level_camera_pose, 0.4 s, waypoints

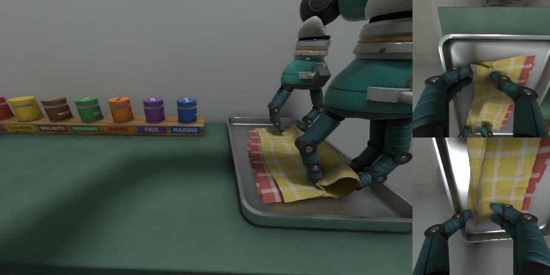R 208 150 363, 0 100 0, -100 0 9, 34, tips 0 -26 146, 12 25 146, -12 24 146. L 183 148 181, 0 100 1, -100 0 9, 34, tips 0 26 146, 12 -25 146, -12 -25 147. Base. Head -3 27. Camera 183, 0 45 89, 100 0 0
R552537341500600500400500509034t500500500i500500500m500500500 L546537295500600501400500509034t500500500i500500500m500500500 B500500500 E500500

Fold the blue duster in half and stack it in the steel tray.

Rt500501499i500501500m500501500 L547537295500600501400500509034t500501500m500499500
